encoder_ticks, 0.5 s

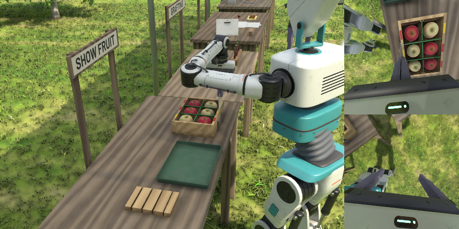R joints -10 132 27 103 -47 92 -153, 377 -341 326, 0 0 -100, 0 -100 0, 128. L joints 92 34 -80 102 94 -101 17, 444 130 167, 0 0 -100, 78 62 0, 1. Torso joints 379. Base. Camera -846 1275 926, 74 -50 -45, -57 -82 -4
1935,3548,2358,3216,1513,3094,313,128,3096,2430,1142,3205,3120,897,2244,1,379,0,0,2048

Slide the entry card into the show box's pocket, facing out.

1935,3548,2358,3216,1513,3094,313,128,3060,2437,1126,3214,3084,928,2240,0,379,0,0,2048
